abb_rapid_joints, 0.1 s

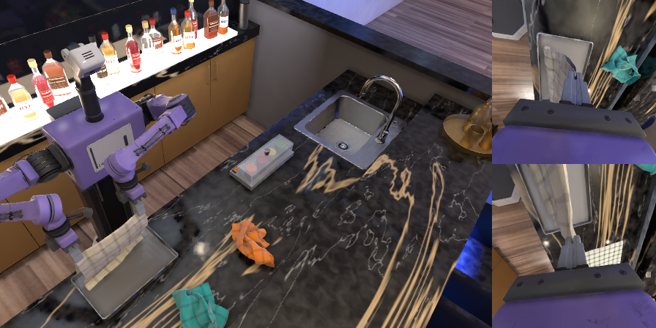R joints 148 78 56 117 62 116 -92, 448 -352 238, 25 0 -97, 97 0 25, 3. L joints 123 -1 84 81 76 104 138, 450 -114 239, 26 0 -97, 97 -1 26, 3. Torso joints 800. Base. Camera 1121 -455 1261, -40 55 -73, 75 65 8
T_ROB_R: MoveAbsJ [148.1,78.5,56.3,116.9,62.4,116.1,-92.3], vmax, fine, tool0;
T_ROB_R: g_MoveTo 2.5;
T_ROB_L: MoveAbsJ [123.2,-1.0,83.5,81.4,76.4,104.3,137.5], vmax, fine, tool0;
T_ROB_L: g_MoveTo 2.8;
Set_torso [800.4];
Set_base [0.0,0.0,0.0];

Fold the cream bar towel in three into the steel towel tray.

T_ROB_R: MoveAbsJ [145.5,77.5,55.9,115.8,63.2,111.0,-90.1], vmax, fine, tool0;
T_ROB_R: g_MoveTo 0.0;
T_ROB_L: MoveAbsJ [121.6,-1.4,82.2,80.2,75.0,102.3,137.5], vmax, fine, tool0;
T_ROB_L: g_MoveTo 5.1;
